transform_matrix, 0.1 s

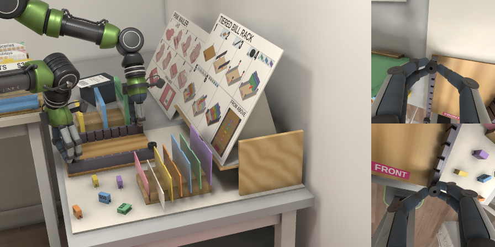R 391 -53 63, 9 -21 -97, 43 -87 23, 13, tips 0 -16 144, 12 15 146, -12 15 147. L 612 113 61, 0 23 -97, 0 -97 -23, 14, tips 0 15 144, 12 -17 146, -12 -15 146. Base. Camera 351 -1324 691, 25 88 -41, 95 -29 -5
right matrix: 0.900 0.426 0.094 0.391 0.436 -0.874 -0.214 -0.053 -0.009 0.233 -0.972 0.063; gripper: 0.013; thumb: 0.000 -0.016 0.144; index: 0.012 0.015 0.146; middle: -0.012 0.015 0.147
left matrix: 1.000 -0.005 0.005 0.612 -0.006 -0.973 0.229 0.113 0.004 -0.229 -0.973 0.061; gripper: 0.014; thumb: 0.000 0.015 0.144; index: 0.012 -0.017 0.146; middle: -0.012 -0.015 0.146
base: 0.000 0.000 0.000

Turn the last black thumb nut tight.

right matrix: 0.984 -0.171 -0.044 0.390 -0.177 -0.957 -0.232 -0.056 -0.002 0.236 -0.972 0.063; gripper: 0.000; thumb: 0.000 0.009 0.132; index: 0.012 -0.005 0.137; middle: -0.012 -0.006 0.138
left matrix: 0.845 -0.521 0.122 0.612 -0.535 -0.824 0.188 0.111 0.002 -0.224 -0.975 0.062; gripper: 0.001; thumb: 0.000 -0.008 0.133; index: 0.012 0.004 0.138; middle: -0.012 0.005 0.138
